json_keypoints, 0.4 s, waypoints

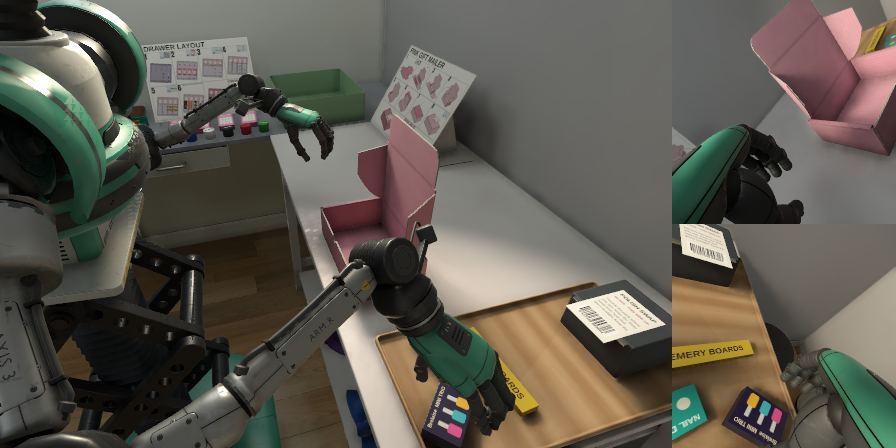R 489 -377 866, 1 1 -100, 71 -70 0, 73, tips 15 3 124, 21 90 125, 4 91 125, -13 91 121, -28 93 108. L 450 253 921, 24 -16 -96, -80 53 -29, 34, tips 15 -22 124, 21 -71 125, 4 -72 125, -12 -72 122, -28 -74 110. Base. Camera 274 -613 1346, 20 78 -59, 96 -27 -3
{"right": {"points": [487.4, -377.5, 985.9, 455.7, -343.9, 865.9, 521.6, -409.2, 866.0], "thumb": [15.0, 2.8, 124.2], "index": [21.3, 90.5, 125.3], "middle": [4.4, 90.8, 125.0], "ring": [-12.7, 91.4, 121.4], "little": [-27.6, 92.7, 108.0]}, "left": {"points": [421.3, 272.4, 1036.3, 428.8, 267.9, 913.6, 471.7, 239.1, 929.2], "thumb": [14.9, -22.3, 124.3], "index": [21.1, -71.0, 125.3], "middle": [4.1, -71.5, 125.3], "ring": [-12.3, -71.9, 121.6], "little": [-27.6, -74.0, 109.5]}, "base": [0.0, 0.0, 0.000]}

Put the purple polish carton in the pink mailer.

{"right": {"points": [493.6, -379.3, 932.3, 461.1, -348.2, 812.2, 527.8, -409.8, 812.5], "thumb": [15.0, 3.8, 124.2], "index": [21.3, 89.5, 125.3], "middle": [4.4, 89.9, 125.0], "ring": [-12.7, 90.4, 121.4], "little": [-27.6, 91.8, 108.0]}, "left": {"points": [421.3, 272.3, 1036.2, 428.8, 267.7, 913.6, 471.6, 239.0, 929.1], "thumb": [15.1, -22.5, 124.0], "index": [21.1, -71.2, 125.3], "middle": [4.1, -71.6, 125.3], "ring": [-12.7, -72.7, 121.6], "little": [-27.6, -74.6, 109.5]}, "base": [0.1, 0.0, 0.000]}
